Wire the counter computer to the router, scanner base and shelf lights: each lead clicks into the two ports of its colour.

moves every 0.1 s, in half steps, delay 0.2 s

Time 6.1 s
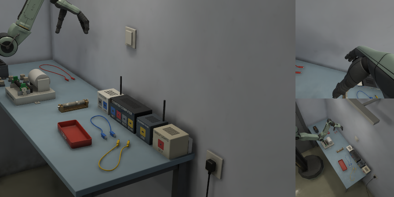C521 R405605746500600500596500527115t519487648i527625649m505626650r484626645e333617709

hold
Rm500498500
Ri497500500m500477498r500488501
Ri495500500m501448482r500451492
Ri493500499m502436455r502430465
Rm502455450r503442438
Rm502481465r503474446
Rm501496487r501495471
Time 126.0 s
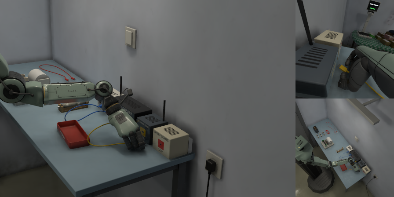C521 R495687601539591513539497408015t522532629i523580631m508552590r487548580e376628595

Ri500495500
Rt499502500i500495500
Rt499503500i500495500
Ri500498500
Rt500501499i500498499
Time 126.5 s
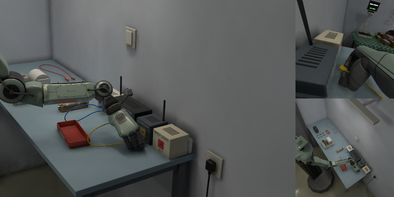C521 R495687601539591513539497408006t523537629i524572631m508552590r487548580e376628595

Rt500504497i501494497m500500497r500500497
Rt501507497i502492496m500500496r500500496
Rm500500496
R500500500t501505499i501495498m500500496r500500497
Rt500503499i500497499m500500496r500500497
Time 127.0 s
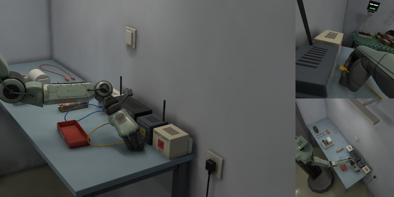C521 R495687601538591513539497408003t522538628i525569630m508552587r487548577e376628595

Rm500500496r500500497
R500502500m500500496r500501497
Ri500496498r500501497
Rt501504499m500501498r500501498
Rt501505499i501495498m500501498r500501498
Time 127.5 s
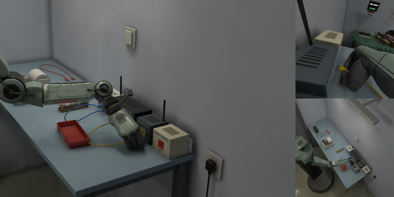C521 R495687601539591513539497408003t522538628i524569631m508552581r487549572e376628595

Rt501506498i501494497m500501498r500501498
Rm500501498r500501498
R500498500t501513494i502488493m500500501r500501500
R502494499t503522489i505479487r500500501
R502486499t504526486i506476484m500499500r499500500
R500478500t503522489i504479487m500501497r500501498
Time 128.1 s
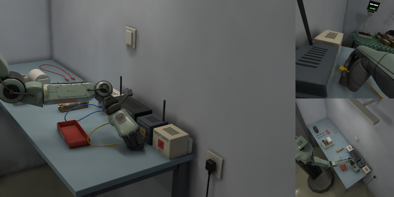C521 R495687601538591513539497408004t522539628i524569631m508554577r487551569e376628595

R500472500t503518491i504483489r500501497
R500468500t503514493i503487492m500501497
R500470500m500500499
R500476500
R500484500
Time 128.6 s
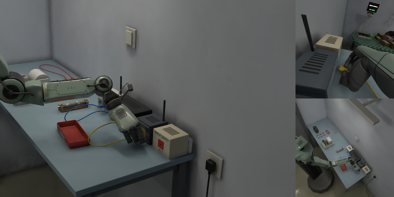C521 R496681601539591513539497408003t521539629i525569631m508554575r486552567e376628595

hold
hold
hold
R494500502499498503500
R489502506498496505500
R484502510496496508500
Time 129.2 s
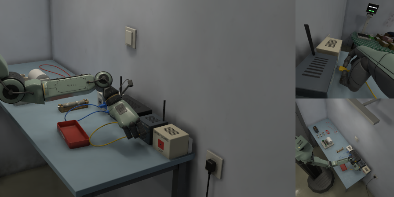C521 R496678601539591513539497408003t522540628i527569631m508554575r486552566e376628595

R481502513497494510500
R483502517498494511500
R486502515495494510500
R491502512496494508500t504513495m500500501r500500501
R494502506
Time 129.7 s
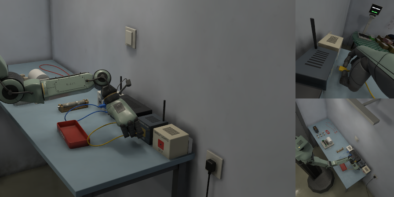C521 R491678604531594512543498410003t522540628i527569631m508554575r486552566e375628596

R497500503499500503500
hold
hold
R506498504501498502500
R508496506501496504500
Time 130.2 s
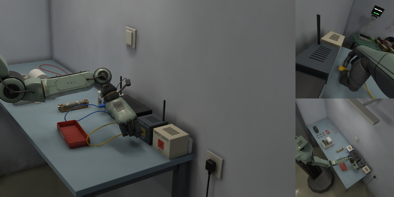C521 R489679606527596511545497411003t522540628i527569631m508554576r486552567e375628597

R508496506500496506500
R508498504
R505500502
R503500503
R503498503
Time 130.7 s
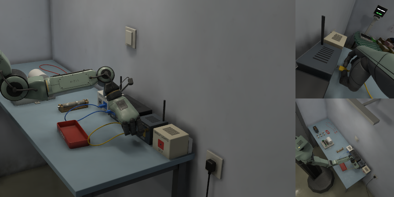C521 R491678607523597511547499412003t522540628i527569631m508554576r486552567e378626597

R506498504
R508500504
R508500504t505513494i500486492
Rt505516492i500484489
Rt506519490i501481487
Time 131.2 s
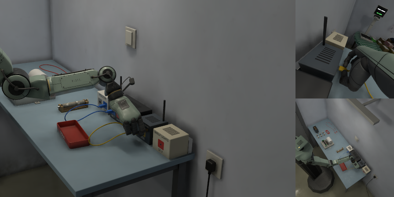C521 R492678608523597511547499412002t522540628i527569631m508554576r486552567e380625598

Rt505521488i501479485
Rt505524486i502477483
Rt506527484i505475482
R503500501t505529483i505474481
R503500503502502499500
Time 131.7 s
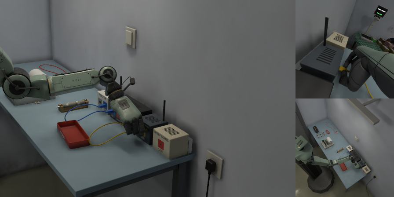C521 R493678608523597511547499412003t523539629i525569631m508554576r486552567e380625598

R506502504501506497500
R509502507501508497500
R510500509503508497500
R512500511
R513500512
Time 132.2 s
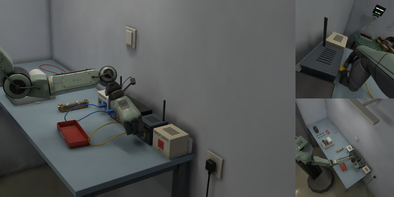C521 R493678608525596511544499410003t522540629i525569631m508554576r486552567e381624599

hold
hold
R506500504t505522488i504479486
R503500501t502508496i501492496
R503500501t500499500i500501500
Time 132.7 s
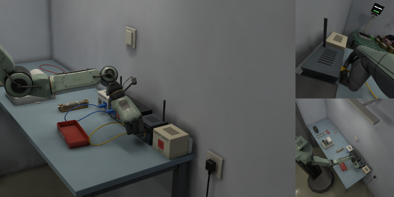C521 R494679609526596512542500409003t522540629i525569631m508554576r486552567e382624599

R500500500501500502500
Rt500499500i500501500
R500500500t500499500i500501500
R498494501t500497500i499503500
R497488499t501493501i499509499m500499504r500499503
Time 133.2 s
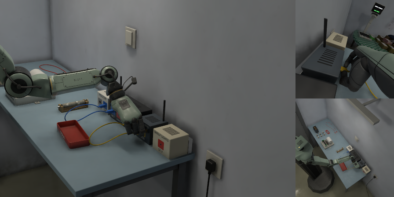C521 R494678609526596512543500409005t522538629i525571632m508554576r486552567e381624599

R494478496t501491500i499510499m500498508r500499506
R491468493t500495500i499507499m500498509r500499506
R485458488t500500499m500499508r500499507
R482452485t500502500m500500506r500499506
R477452483i500499500r500498505
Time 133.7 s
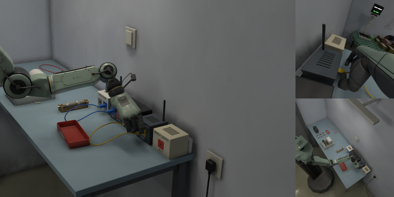C521 R493674608525596512542500409017t522530629i523581631m508552583r486551573e380625599

R475456483
R478466486
R484476491m500500501
R494486494
R499496498
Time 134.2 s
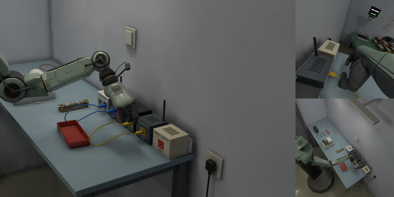C521 R487661604526596512542500409015t522532629i523580631m508552589r486548579e376628596

hold
hold
hold
B494500500
B484500500
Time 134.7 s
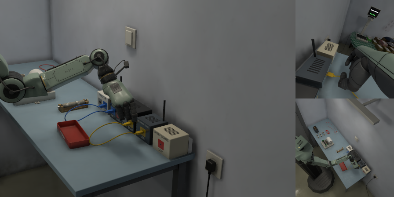C521 R486660603525596512542500409015t522532629i523580631m508552590r486548579e376628596

B473500500
B463500500
B455500500
B449500500
B446500500
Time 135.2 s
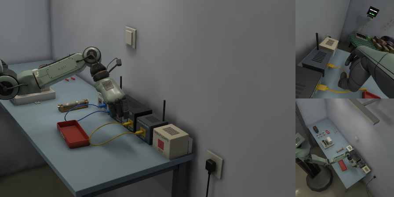C521 R476660612525596512542500409015t522532629i523580631m508552590r486548579e367628603

B444500500
B445500500
B448500500
B454500499
B461500499
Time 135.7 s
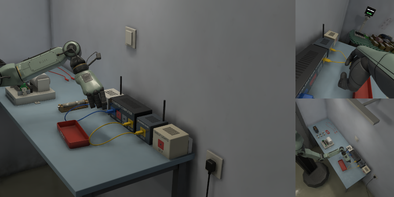C521 R453660632525596512542500409015t522532629i523580631m508552590r486548579e345628623

B470500500
B481500500
hold
B499500504
B501500510
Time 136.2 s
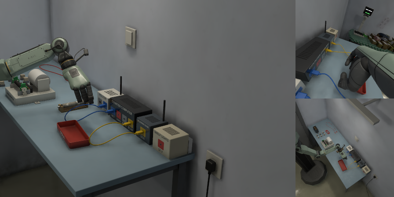C521 R440659644526596512542500409015t522532629i523580631m508552590r486548579e330628636

B500500518
B500500526
R498498505 B500500533
B500500539
B500500545
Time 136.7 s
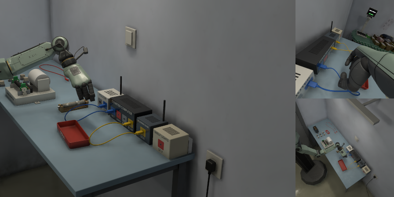C521 R439660654525596514548500412015t522532629i523580631m508552590r486548579e330628639

R500500500 B500500550
B500500554
B500500558
B500500562
R500500500 B500500564
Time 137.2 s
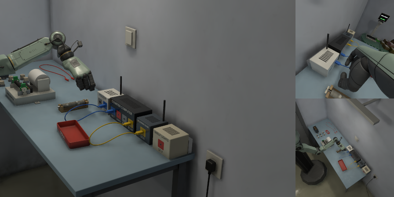C521 R432660686521596518564500423015t522532629i523580631m508552590r486548579e328628650

B500500565
B500500566
B500500566
B500500565
B500500563
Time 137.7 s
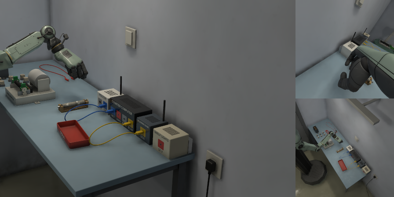C521 R414660726516596523581500441015t522532629i523580631m508552590r486548579e322628665

B500500559
B500500555
B500500551
B500500546
B500500540
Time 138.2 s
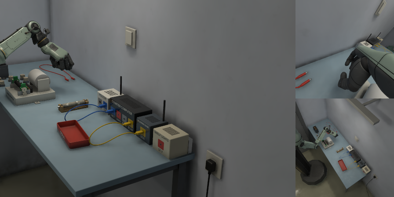C521 R388660757511596526592500461015t522532629i523580631m508552590r486548579e313628677

B500500534
R501500497 B500500526
B500500519
B500500512
R502500499
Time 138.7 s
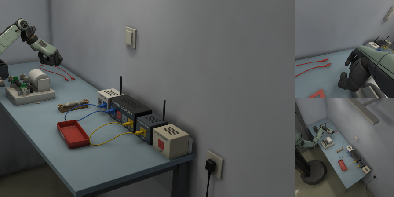C521 R371660772507596527597500474015t522532629i523580631m508552590r486548579e306628683

hold
hold
hold
hold
R501498504497494499500t500498500i500502500
R505494507493488498500i500503500
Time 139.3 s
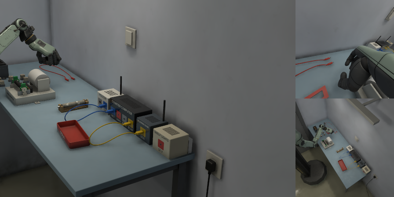C521 R369660773507596527597500476015t522532629i523580631m508552590r486548579e305628683

R506492511490482495500t500498500
R507490514487478494500
R510490516485474493500
R512490517485470493500
R512492517482468491500
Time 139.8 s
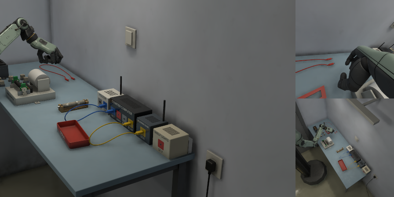C521 R370658775507598521599496488018t522530629i523583631m508552590r486548579e306627685

R512494517482468491500
R512498515482470491500
R512504515483470489500
R512508515483470489500
R514510514481470490500
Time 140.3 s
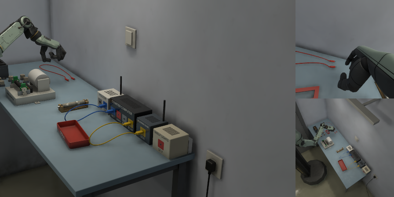C521 R374657779510599506597489520019t522530629i523583631m508552590r486548579e308624688

R514512514483470489500
R513514512483470489500
R513514512483470489500
R513512512483470489500
R513514512483472487500
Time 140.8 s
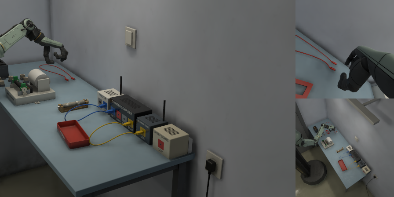C521 R378660783521597493586485549019t522530629i523583631m508552590r486548579e310623690

R515516512483472487500
R513520512483470487500
R513524512483470487500
R515528512482472485500
R515532512482472485500
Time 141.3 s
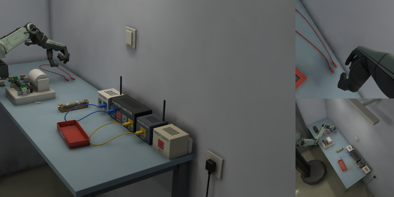C521 R383664786536592484566487574019t522530629i523583631m508552590r486548579e311622691

R513534512485472486500
R512530511485474488500
R511526507488480489500
R508520506491484493500
R506514504494488494500
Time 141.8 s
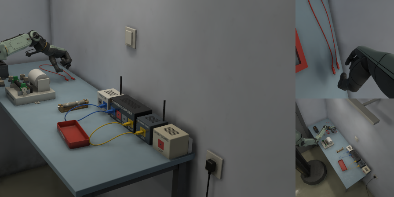C521 R387672790553583480543494590019t522530629i523583631m508552590r486548579e313620693

R503508503496494495500
R500506500499496498500
hold
hold
hold
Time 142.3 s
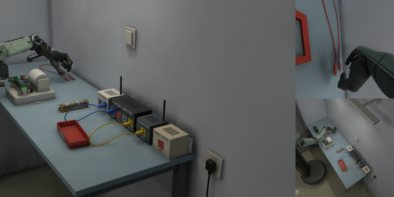C521 R389676791559579481533498594019t522530629i523583631m508552590r486548579e313619694

R500510500t500502500i500498500
R500522500t500502499i500498499
R502530499t501509497i501491497m500500497r500500498
R502536499t500501500i500499500m500501500r500500501
R500532500t500505498i501494498m500500498r500500499
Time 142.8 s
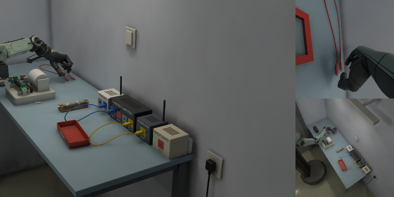C521 R389678791559579482533497594017t522531629i523582630m508552590r486548579e313619694

R498524501t499497502i499503502m500500502r500500501
R500514500m500500501
R500508500
Ri500501500
R499502498
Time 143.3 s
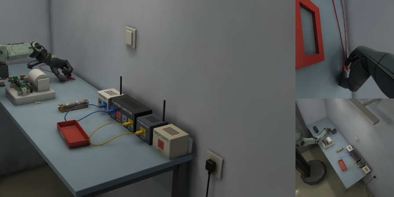C521 R389686791559579481533497594013t522534628i523579630m508552589r486548579e314618695

Rt501499500
hold
Rt501501500i500498500
Rt500504500i500495500
R500502500
Rt500504500i500495500
R502504499i501495500
Ri500495500
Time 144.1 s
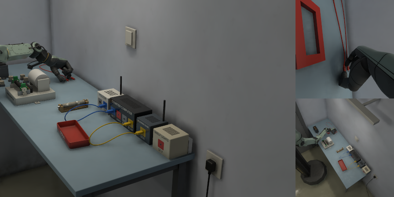C521 R389686791559579482533497594009t522536628i523577631m508552589r486548580e314618695

Rt500502500i500495500
Rt500502500i500495500
Rt500502500i500495500
Rt500504500i500499500
Rt500501499i500499499
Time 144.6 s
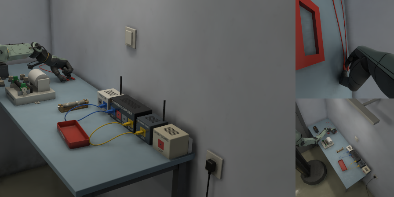C521 R389686791559579482533497594003t522539629i524571631m508552589r486548580e314618696

Rt501503498i501497498m500500497r500501497
Rt501504497i501494497m500500496r500500496
hold
R499504498t501505498i501495498m500500496r500500497
R501504497i501495499m500500496r500500497
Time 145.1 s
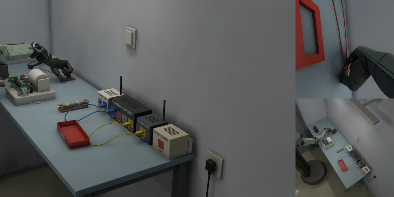C521 R389686791559579482533497594000t522542627i525568629m508553587r486549577e314618696

Rm500500496r500500497
Rt501506498i501494498m500500496r500501497
R501506497m500500496r500501497
Rt501507498m500500496r500501497
hold
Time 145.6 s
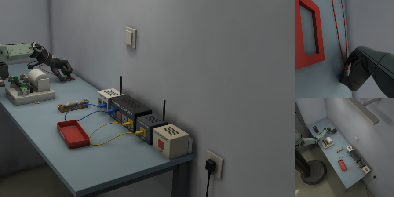C521 R389686791559579482533497594000t522542628i525567629m508553581r486549572e314618696

Rm500501498r500501498
hold
R500500500t501509496i501491497m500501500r500501499
Rt502518490i503484491m500500501r500500501
R502496499t504523486i505479486
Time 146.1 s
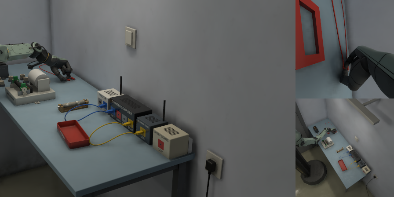C521 R389686791559579482533497594000t522543628i525567630m508554576r486551568e314618696

R501488497t505526484i506477483r500501500
R502478499m500500499r500501498
R502472499t504524484
R500468500t504522487i505478485
R501470502
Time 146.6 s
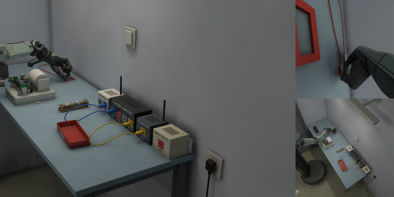C521 R389683790559579482533497594000t522549625i526562628m508554577r486552568e314618695

R500482500t504522486i505478484
Rt505524484i506476482
hold
R500500500
R502498499501502504500t504519487i505483486m500500501r500500502
R502498499505502507500t501502498i501499496m500500502r500498506
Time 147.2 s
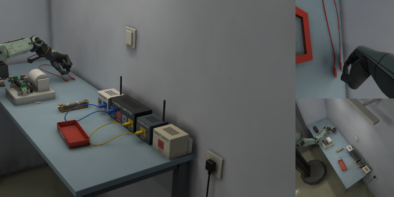C521 R389678791559579482533497594000t522549627i525561629m508553576r486551567e314619694

R503496497507504513500t500486502i498516500m500499508r500497509
R505496496509508520500t500481502i498520502r500499507
R508492497512508523500t500484503m500500507r500499506
R506490498513508525500i499507501m500500507
R503488501514508527500t500499500r500499503
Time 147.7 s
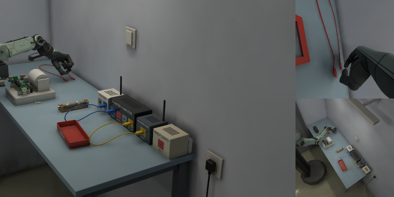C521 R390677790550585484537496593006t522538628i524574629m508552583r486549576e315619693

R503484501514506527500i500499500r500500501
R501482502514504522500
R501482504514504521500i500499500
R501486502510504518500
R501490502506502511500t500501500i500499500
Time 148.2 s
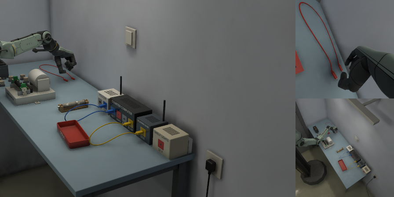C521 R389674791528596493544494590015t522532628i523580631m508552590r486548580e320618692

R498496501502500506500
R500498500
hold
hold
R499510496500502500500t500502500i500499500
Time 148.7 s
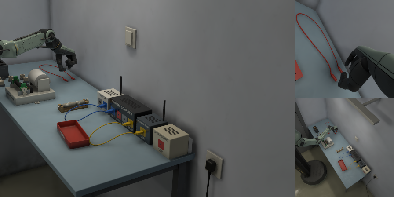C521 R389672792518598498546493589014t522533628i523579631m508552590r486548580e322618691

R497522492500504500500t500503499i500497499m500500499r500500499
R494534489500504500500t500501500i500499500m499500500r500500501
R494538489502504499500t500502499i500497499m500500499r500500499
R494538489502504499500t500499501i500501501m500500501r500500501
R493536492500504500500
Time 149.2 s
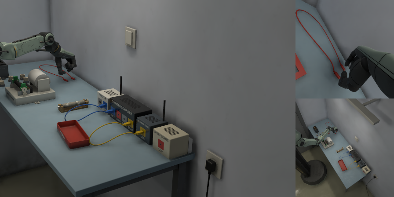C521 R388677790518598497548493587011t522535628i523578630m508552589r486548580e322619690

R495532493t500499501
R499524496
R499518498
R500510500
hold
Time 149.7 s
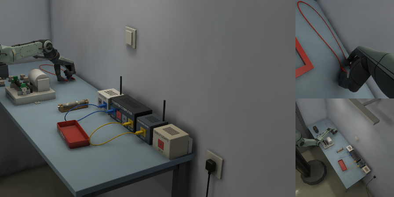C521 R387686788518598497550493586012t522534629i523578631m508552590r486548580e320620689

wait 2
R500500500t500504500i500496500
Rt500505500i500494500
hold
Ri501494500
Ri501494500
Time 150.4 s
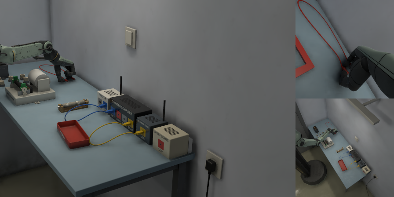C521 R387687788518598497550493586006t522538629i524574631m508552590r486548580e320620689

Rt500501500i501494500
Rt500503500i501494500
Rt500504500i501494500
Rt500501499i500498499m500500499r500500499
R500502500t501504497i500497497m500500497r500500498
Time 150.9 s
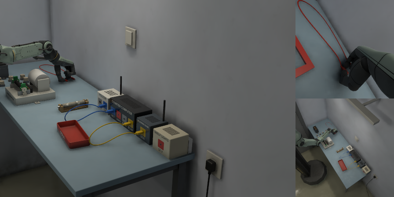C521 R387687788518598497550493586000t522540629i525566632m508552590r486548580e320620689

R500504500t501507496i501495496m500499496r500500496
Ri501494496m500500496
R500502500t501508497i501493497m500500496r500500496
Rm500500496r500500497
Rm500500496r500500497
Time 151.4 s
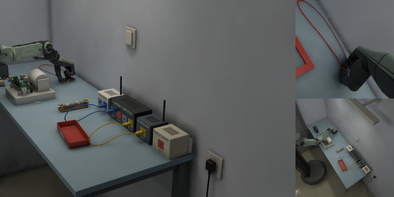C521 R387687788518598497550493586000t522541628i525565630m508552586r486548576e320620689

R500504500m500500496r500501497
hold
Rm500500496r500501497
hold
Rm500501497r500501497
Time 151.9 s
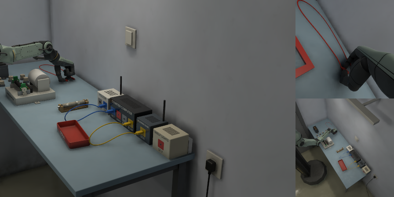C521 R387687788518598497550493586000t522541629i525565631m508552580r486549572e321620689

hold
hold
R500498500t503515492i503487492m500500501r500501500
R502492499t504524486i505479485r500500501
R502484499t505528482i506475481r500501500
